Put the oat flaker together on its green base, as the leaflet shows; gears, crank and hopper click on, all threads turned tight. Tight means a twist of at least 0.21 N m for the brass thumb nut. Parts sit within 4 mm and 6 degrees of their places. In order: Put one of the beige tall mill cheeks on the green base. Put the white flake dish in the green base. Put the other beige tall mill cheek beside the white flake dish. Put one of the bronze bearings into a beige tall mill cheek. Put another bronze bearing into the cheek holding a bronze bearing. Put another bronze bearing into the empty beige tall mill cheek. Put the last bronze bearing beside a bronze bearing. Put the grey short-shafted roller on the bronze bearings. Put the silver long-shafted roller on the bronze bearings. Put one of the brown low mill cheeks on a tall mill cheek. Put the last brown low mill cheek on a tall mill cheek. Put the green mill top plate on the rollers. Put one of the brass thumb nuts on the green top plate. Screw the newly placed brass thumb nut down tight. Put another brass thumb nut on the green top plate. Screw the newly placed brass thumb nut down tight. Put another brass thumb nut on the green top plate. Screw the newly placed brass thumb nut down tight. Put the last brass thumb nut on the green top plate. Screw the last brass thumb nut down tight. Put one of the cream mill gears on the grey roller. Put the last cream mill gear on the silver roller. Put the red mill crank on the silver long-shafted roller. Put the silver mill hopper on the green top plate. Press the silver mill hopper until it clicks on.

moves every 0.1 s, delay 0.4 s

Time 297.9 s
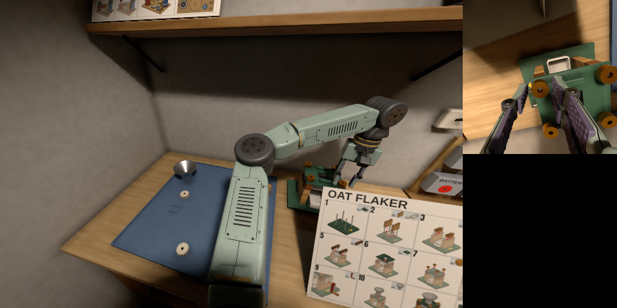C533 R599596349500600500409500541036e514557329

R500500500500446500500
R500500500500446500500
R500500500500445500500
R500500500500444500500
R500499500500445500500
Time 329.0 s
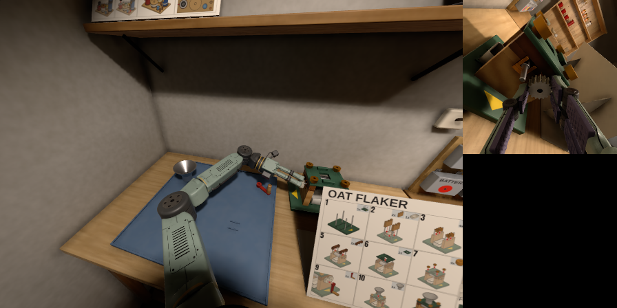C533 R566612364586520453487419442034e459603322

R506500498
R500500500
hold
hold
hold
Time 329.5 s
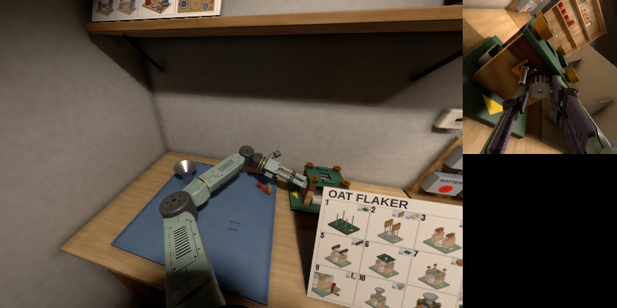C533 R568612364586520453487419443034e460603322

hold
hold
R499500500
R498500500
R497500500
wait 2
R499500501500500500513
hold
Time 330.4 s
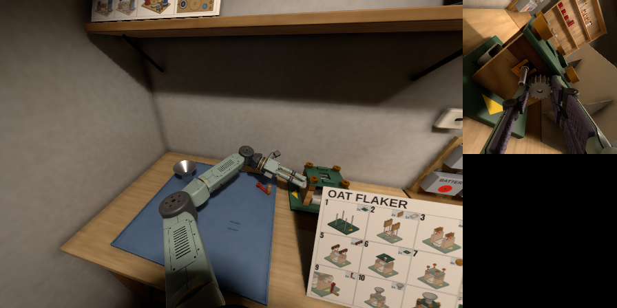C533 R568612364586520453487419443034e459603322

hold
hold
R499499500
R490500502
R477500505
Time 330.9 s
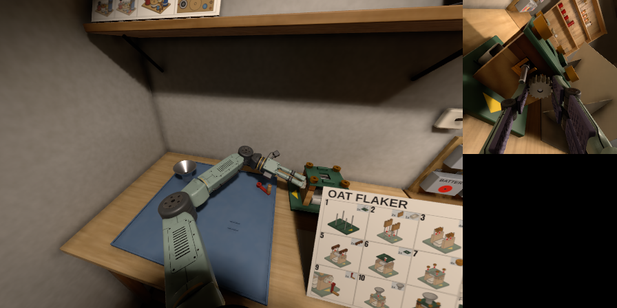C533 R567612364586520453487419443041e459603322

R463500508
R454500510
R450500512
R449500510501501501500
R451499503503502504500
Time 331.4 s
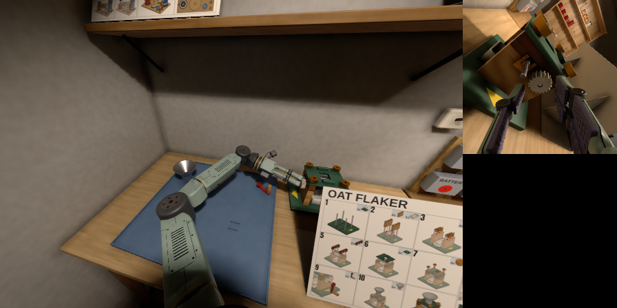C533 R563612365586520453487419443047e457603321

R454499494506504508503e481480492
R456498484511507513500
R457498475514510517504
R459498469515511519500
R460498466516511519500
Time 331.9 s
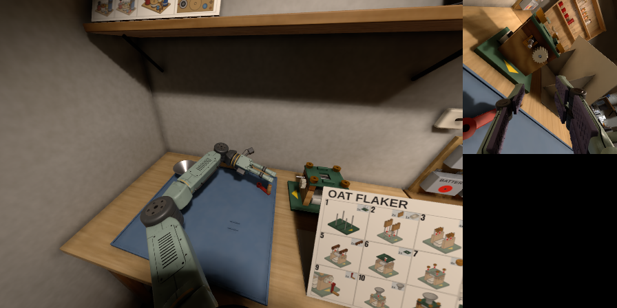C533 R537612370585523453489420441047e448602316

R461498465516510520500
R461498464516510520503
R462498464515511520500e478464468
R463498464515511519500
R463499464515511519500
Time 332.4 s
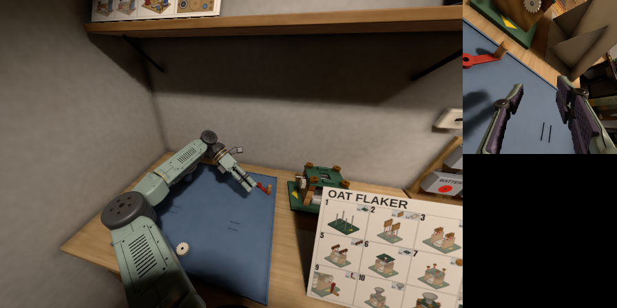C533 R515611357566557451499435424051e434586306

R463499463515511520500
R464500463515510520500
R464501463516510519503
R463502463516511519503
R464503464515510519500
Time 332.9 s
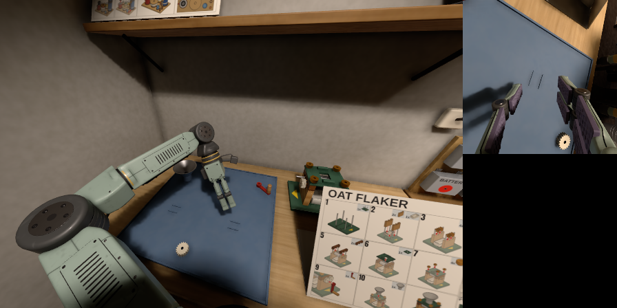C533 R494610338532587463503460408054e422569288

R466506466514510519500
R469509469513509517500
R477512478508506511500
R485512488503503505500
R493508496501501502500
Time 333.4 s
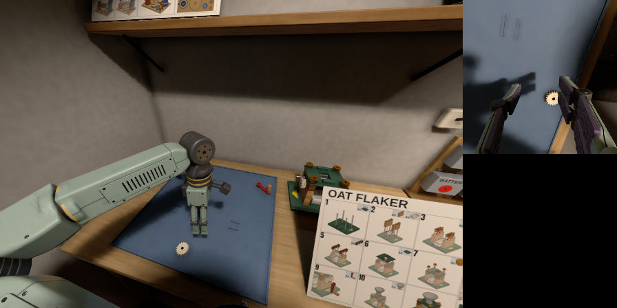C533 R475611318494599489494488401057e415559262

R498503499
hold
hold
R500502500499503500500
R499504499499506500500
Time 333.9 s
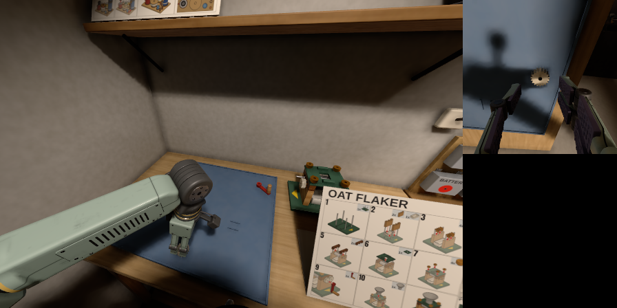C533 R464616308476597504486501401057e412560245

R498508499500509500500e499505494
R497512500500510500500e500498490
R495519502e502492491
R495518502499502500500e502495497
R497509501e500500499
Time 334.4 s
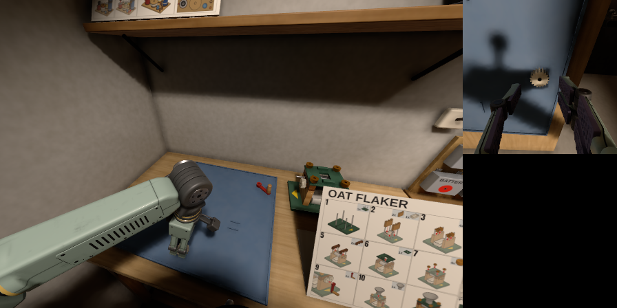C533 R464617308476597504480500402057e412561245

Re499501499
hold
hold
R500500501500497500500
R500500501500493500500
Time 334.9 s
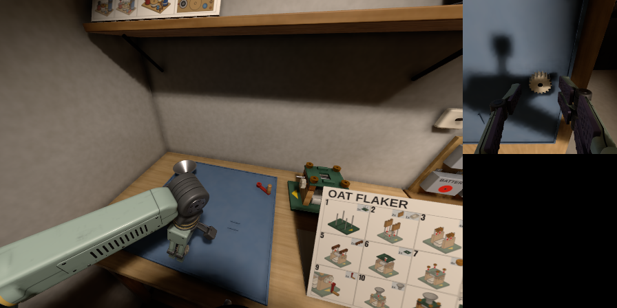C533 R462624309477597505473499404057e412560242

R500500500500489500500
R500501500500486500500
R500502501501483500500
R500502501501481500500
R500501501500480500500
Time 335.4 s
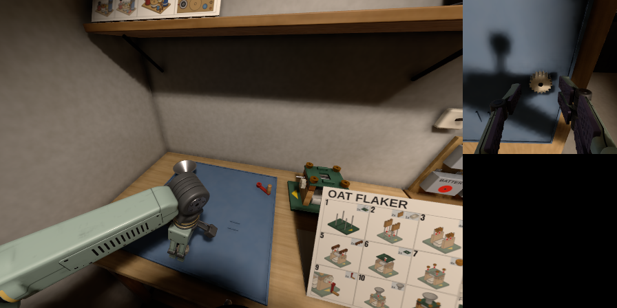C533 R462624309476597504479499402057e412559243

R499501500500480500500
R500502500500481500500
R500502500500482500500
R500503501500484500500
R499504501500488500500
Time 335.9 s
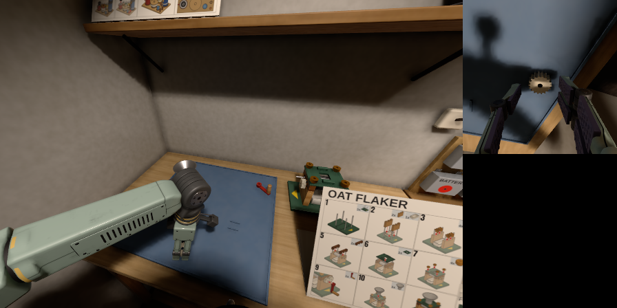C533 R462625309476597497512500401057e413556247

R498508500501493500500
R497512499
R498509499
R499504500
hold
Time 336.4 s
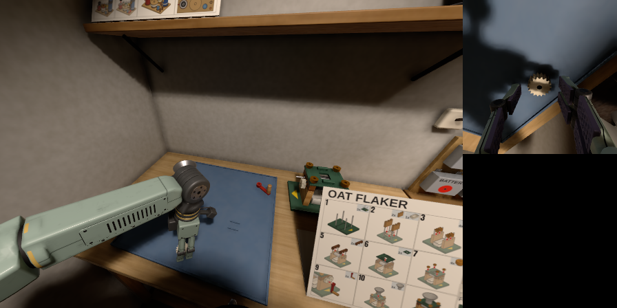C533 R462627310478597490539500408057e414555250

R500500500500500500469
hold
hold
hold
hold
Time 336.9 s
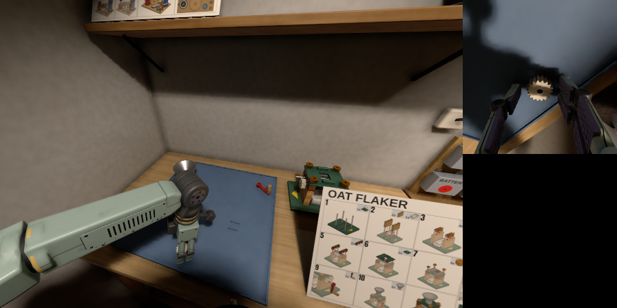C533 R461630309478597491540500408057e414556249

hold
hold
hold
hold
R500500500500500500490
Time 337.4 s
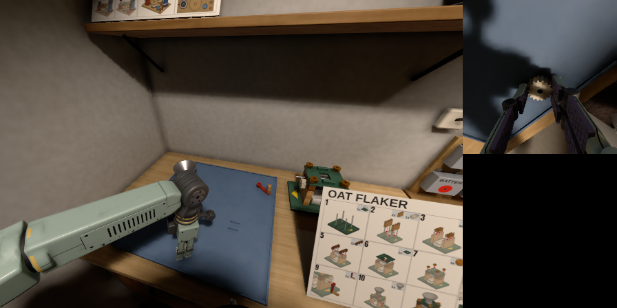C533 R461630309478597491540500408034e414556249

hold
hold
hold
hold
R501489501
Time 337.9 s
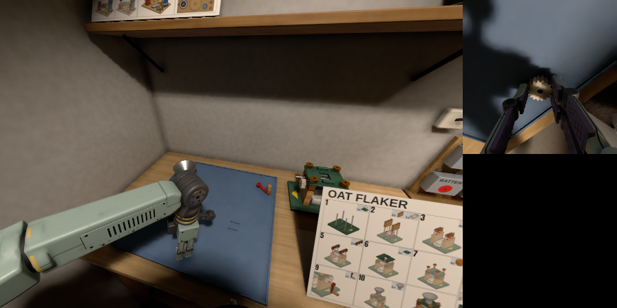C533 R461630309478597491540500408034e414556249

R504478502499499500500
R512471509495497496500
R522471517491495491500
R531475525488492486500
R538478530487490484500
R541482532486490483500
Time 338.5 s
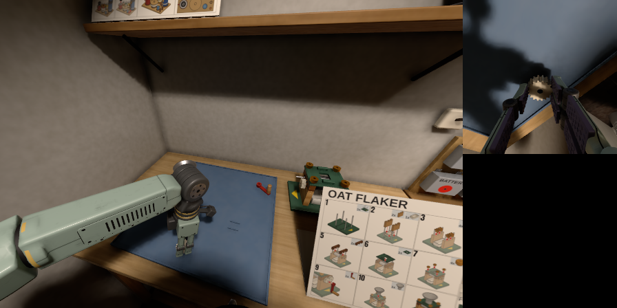C533 R462624310479597490541499409034e414554250

R542484533487490482500
R543488533487490482500
R542491532487490483500
R544493533486490483500
R544494532486490483500
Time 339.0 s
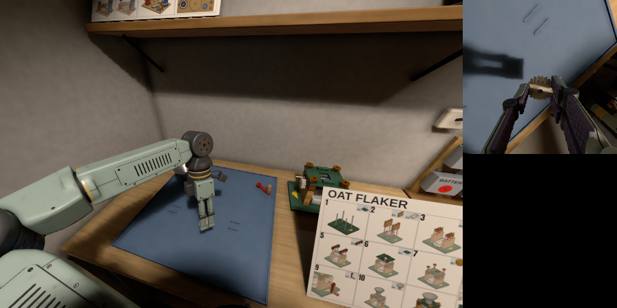C533 R480612324508594466550467420034e419553271

R544496532487489483500
R545498533487489483500
R545500533487489483500
R545502532486490483500
R545504532486489482500
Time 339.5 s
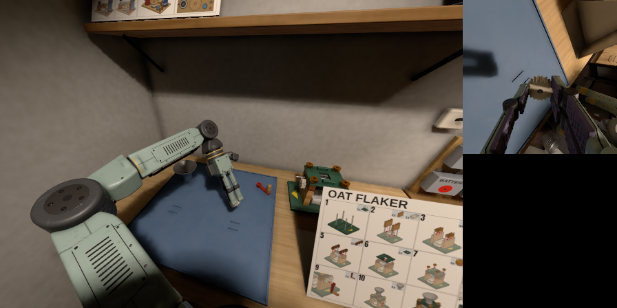C533 R503607341542575449547434441034e427564295

R544505531487489482500
R545506531487489483500e527534521
R546507530487489483500e528534518
R544509528487489484500
R543509526487490484500
